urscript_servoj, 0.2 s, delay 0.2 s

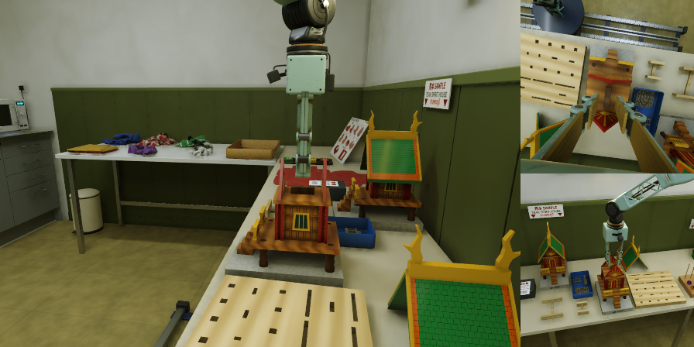R joints 48 34 96 0 50 42, 558 -584 264, 0 0 -100, 100 0 0, 40. Torso joints 147. Camera -219 -596 427, 96 14 -23, 15 -99 0
servoj([0.8367, 0.5891, 1.6821, 0.0012, 0.8684, 0.7344])
rq_move(197)
set_torso([0.147])

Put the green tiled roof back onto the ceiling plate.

servoj([0.8764, 0.5276, 1.5841, 0.0018, 1.0326, 0.6947])
